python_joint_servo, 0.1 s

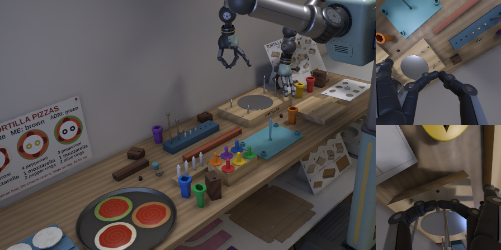R joints 93 16 -123 106 -47 -9 14, 454 -7 72, 7 19 -98, -95 31 -1, 2, tips 0 -12 129, 23 90 139, 0 7 130, -23 92 137. L joints 133 57 -129 113 -80 19 10, 478 347 310, 1 0 -100, 64 77 1, 0, tips 0 9 144, 23 -91 138, 0 -6 146, -23 -91 138. Torso joints 869. Base. Camera -747 1620 949, 68 -56 -47, -66 -75 -8
right.servo_j([1.628, 0.281, -2.139, 1.850, -0.826, -0.155, 0.244])
right.gripper.move(0.002)
right.move_thumb(0.000, -0.012, 0.129)
right.move_index(0.023, 0.090, 0.139)
right.move_middle(0.000, 0.007, 0.130)
right.move_ring(-0.023, 0.092, 0.137)
left.servo_j([2.318, 0.993, -2.246, 1.974, -1.390, 0.332, 0.181])
left.gripper.move(0.000)
left.move_thumb(0.000, 0.009, 0.144)
left.move_index(0.023, -0.091, 0.138)
left.move_middle(0.000, -0.006, 0.146)
left.move_ring(-0.023, -0.091, 0.138)
torso.move(0.869)
base.move(0.000, 0.000, 0.000)

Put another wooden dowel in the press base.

right.servo_j([1.639, 0.294, -2.135, 1.868, -0.823, -0.155, 0.233])
right.gripper.move(0.000)
right.move_thumb(0.000, -0.011, 0.128)
right.move_middle(0.000, 0.004, 0.129)
left.servo_j([2.314, 0.979, -2.239, 1.980, -1.387, 0.334, 0.186])
left.move_thumb(0.000, 0.007, 0.143)
left.move_middle(0.000, -0.003, 0.145)
